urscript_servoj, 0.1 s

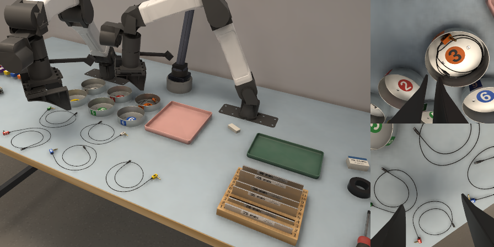R joints 16 40 52 90 89 51, 433 -152 915, -4 0 -100, 57 82 -2, 75. L joints 69 27 84 62 84 19, 169 -63 865, -5 -15 -99, 76 63 -14, 13. Camera 997 488 1378, -76 -34 -56, -44 90 4
servoj([0.2852, 0.6981, 0.9137, 1.5713, 1.5554, 0.8869]) # right
rq_move(0) # right
servoj([1.1956, 0.4651, 1.4671, 1.0839, 1.4673, 0.3271]) # left
rq_move(211) # left

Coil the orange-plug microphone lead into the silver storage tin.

servoj([1.2242, 0.4083, 1.3760, 1.2147, 1.5388, 0.3399]) # left
